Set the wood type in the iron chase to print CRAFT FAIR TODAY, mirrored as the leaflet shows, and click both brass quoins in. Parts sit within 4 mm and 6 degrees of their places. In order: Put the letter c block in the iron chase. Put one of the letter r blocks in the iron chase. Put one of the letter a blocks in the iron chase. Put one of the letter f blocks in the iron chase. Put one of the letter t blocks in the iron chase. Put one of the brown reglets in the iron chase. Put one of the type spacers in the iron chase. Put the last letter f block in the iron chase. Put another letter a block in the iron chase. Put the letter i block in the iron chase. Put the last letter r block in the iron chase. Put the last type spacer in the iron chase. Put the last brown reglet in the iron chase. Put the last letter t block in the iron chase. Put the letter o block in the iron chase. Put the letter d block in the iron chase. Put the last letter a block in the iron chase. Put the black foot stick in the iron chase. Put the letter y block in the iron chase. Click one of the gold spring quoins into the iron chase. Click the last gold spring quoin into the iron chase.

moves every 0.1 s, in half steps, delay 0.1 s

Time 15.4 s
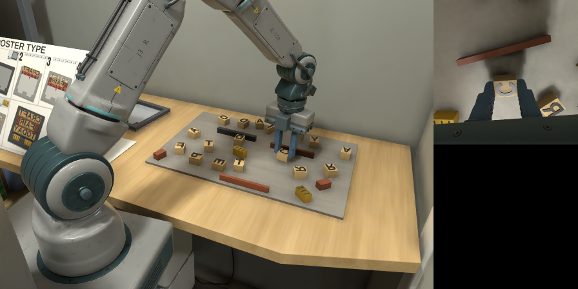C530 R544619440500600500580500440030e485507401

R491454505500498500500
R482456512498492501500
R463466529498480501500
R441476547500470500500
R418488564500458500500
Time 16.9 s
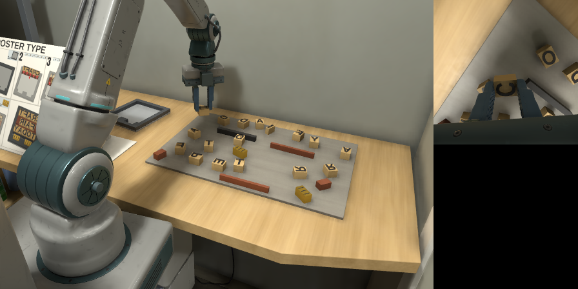C530 R487607483500600500594500535030e464503410

R392510582500446500500
R395512580500448500500
R400514576500450500500
R417512562501458502500
R439510546501468502500
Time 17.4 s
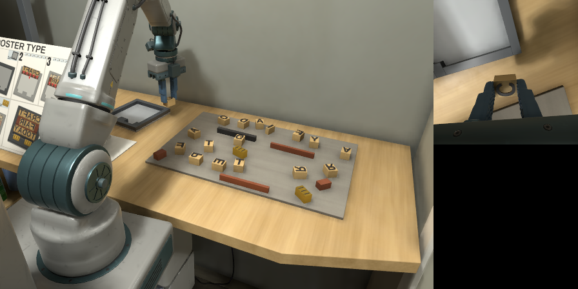C530 R459610503500600499566501575030e457512424

R465506528502480499500
R483506516502490499500
R494502506
hold
hold
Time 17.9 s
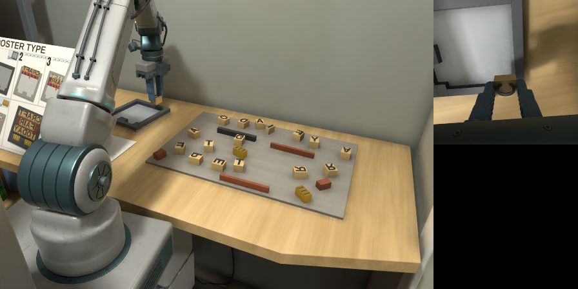C530 R450612510500600500553500585030e455516430

hold
R501504497
R503510496
R503516496500502500500
R501520497
R499524498
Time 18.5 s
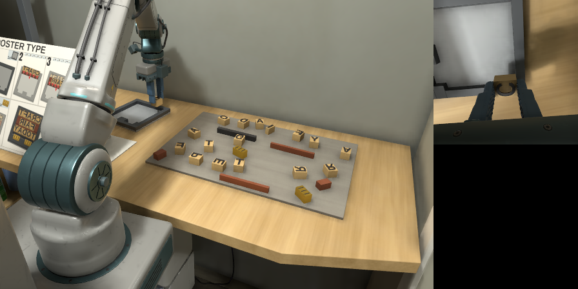C530 R450614510500600500553500585030e455516430

R500526500
R502524499
R502520499
R500512500
R501506502
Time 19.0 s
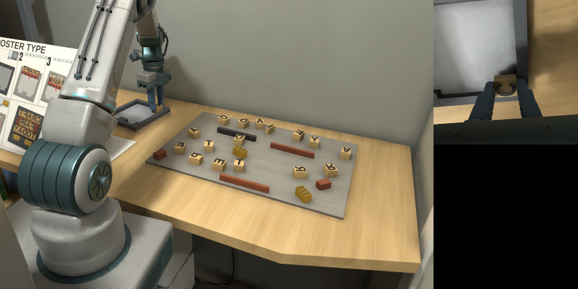C530 R450620510500600500553500585030e455518432

R505502502
R507500501
hold
hold
hold
R500500500500500500510
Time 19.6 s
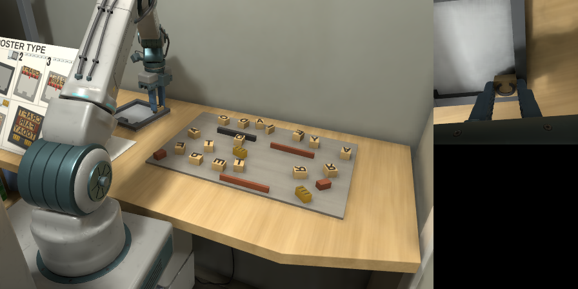C530 R451620510500600500553500585030e456519432

R500500500500500500504
hold
hold
R500498500
R500490500
R500480500
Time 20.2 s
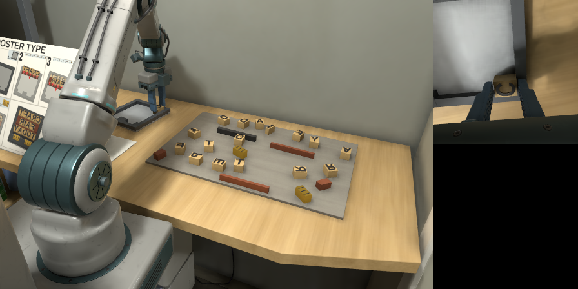C530 R451620510500600500553500585034e456519432

R500468500
R505462497500500500506
R509460491500502500500
R523466479500508500500
R541474462500512500500
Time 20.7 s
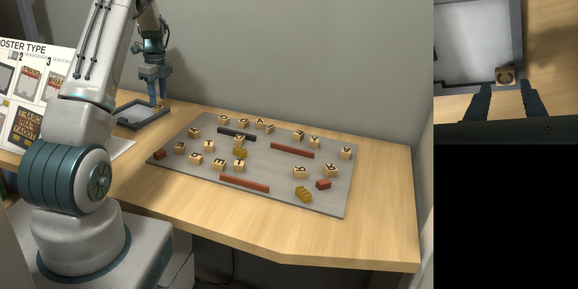C530 R452612509500600500554500584040e456516429

R561486445500518500500
R578494429498524501500
R588498422500528500500
R592500417500528500500
R593500415500528500500
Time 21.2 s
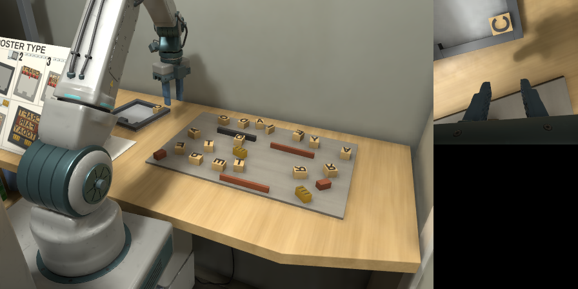C530 R468609495500600500568500573040e461507418

R593500415498528501500
R592500417500528500500
R594500416500528500500
R591500415500528500500
R593498415498528501500
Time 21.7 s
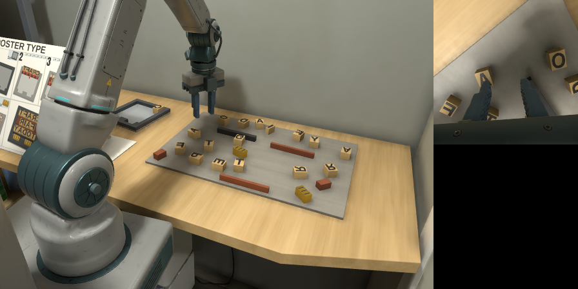C530 R493609473500600500584500554040e467500405

R592500417500526500500
R594500416500528500500
R591500415500528500500
R591502415497528499500
R592504417497528499500
